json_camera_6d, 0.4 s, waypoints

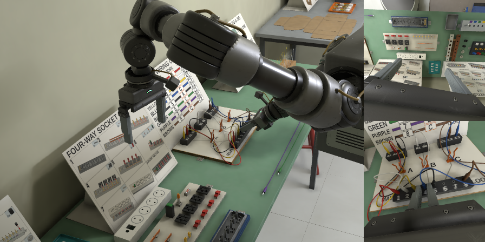R 249 27 1848, -65 42 63, 45 -46 77, 15. L -89 16 1139, 5 87 49, -62 41 -67, 110. Base. Camera 998, -5 -87 -49
{"right": {"position": [0.249, 0.027, 1.848], "rotation": [-0.609, -0.785, -0.113, 0.448, -0.458, 0.768], "gripper": 0.015}, "left": {"position": [-0.089, 0.016, 1.139], "rotation": [0.784, 0.271, -0.559, -0.620, 0.411, -0.669], "gripper": 0.110}, "base": [0.000, 0.000, 0.000]}

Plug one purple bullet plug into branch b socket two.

{"right": {"position": [0.289, -0.032, 1.810], "rotation": [-0.693, -0.705, -0.151, 0.362, -0.522, 0.772], "gripper": 0.015}, "left": {"position": [-0.089, 0.017, 1.139], "rotation": [0.784, 0.272, -0.559, -0.620, 0.411, -0.669], "gripper": 0.110}, "base": [0.000, 0.000, 0.000]}
